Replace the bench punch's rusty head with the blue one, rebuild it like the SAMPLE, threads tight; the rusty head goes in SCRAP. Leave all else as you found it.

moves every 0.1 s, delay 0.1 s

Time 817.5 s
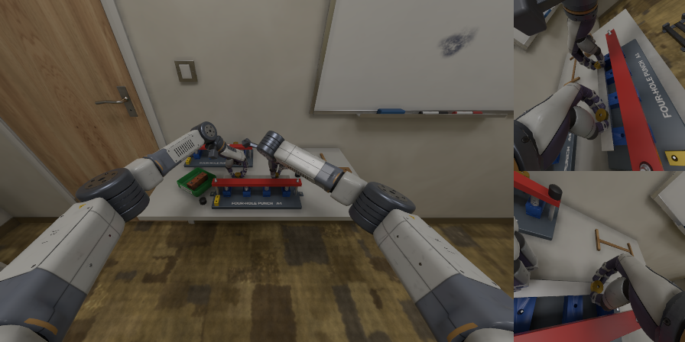C539 R517618393500600500547500588021t515528624i524563626m506565625r490542556l478542551e566578313 L477618392500600500404500472021t515471624i524435625m506437625r490459557l478458551e424569313 E500538

R500499499t500494500i500508500m500507500r500500502l500499501 L500498499t500506499i500493500m500493500r500500502l500500501
R500498500499500500500i499508499r500501504l500498504 L500498500i500496500m500494500r499499505
R500498500499491500500i500504499m500503500r500499505l500499503 L499498501500491500500t500504500i500498500r499501505l501501505
R500499500500475500500t501499500r500499503l501499505e524499496 L500499500500475500500t500501500r500501503l501501503e472497493
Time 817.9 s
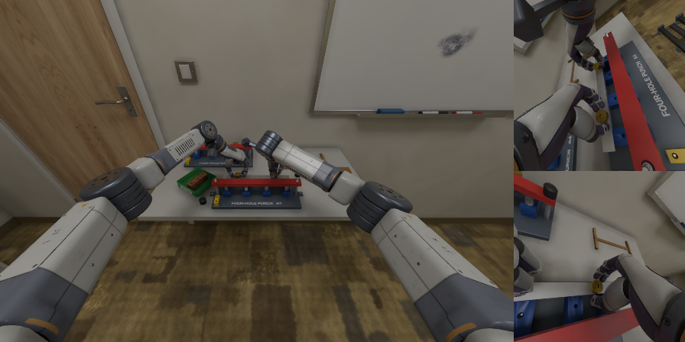C538 R517618392500600500549500587034t514523625i524571626m507572625r490541558l478540553e565578313 L477618392500600500404500474033t515477624i524429625m506430625r491459559l478459552e424569313 E500538

R501500500500462500500i500499500r500498504 L499500499500463500500i500499500r500500502l501502504
R501500499500458500500l501499504 L500500499500459500500r500500502l501502503
R500501499500459500500r500500502l500500502 L501501499500459500500r500500502
R500501500500460501500r500500502l500500502 L501501500500460499500t500500501r500500502l500500502e490493497
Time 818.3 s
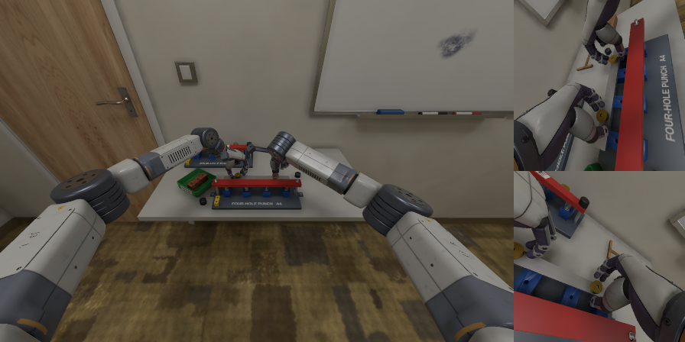C538 R517618393501600500506500600035t515522625i524571625m507572625r490539563l479539558e576579311 L477618392499600500424499435035t515478624i524429625m506429625r490460563l479461557e413567310 E500538

R501501501500459501500r500501501 L500501500500459499500r500500502
R501500501500459501500r500501501 L500501500500458500500
R500500501500458501500r500501501 L501500501500457500500r500500501l500499501
R500501500500458500500 L501500501500457500500
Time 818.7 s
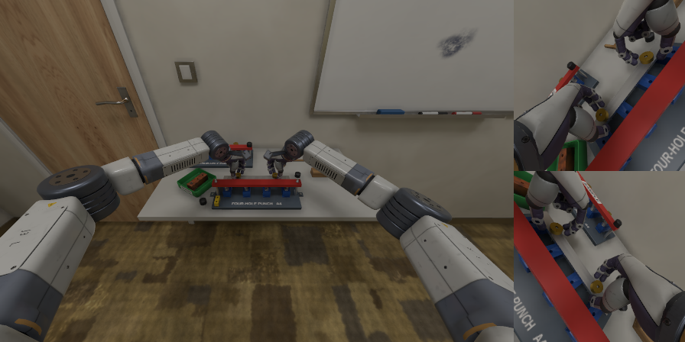C538 R517619392501600499451501587035t515522625i524571625m507572625r490540565l479539560e582579309 L477619392500600500471500404035t514478625i524428625m506429625r490460565l479462559e411564310 E500538

R500501500500458500500t500506500i500496500m500495500 L500501501500458500500t500494500i500504501m501504501
R500501500500457500500 L500501500500457500500
R500501500501462500500t500505500i500496500m500495500 L500501500500462500500t500494499i500505500m500505500
R499500500501477500500t500505500i500496500m500495500 L500501500500477500500t500498499m500501499
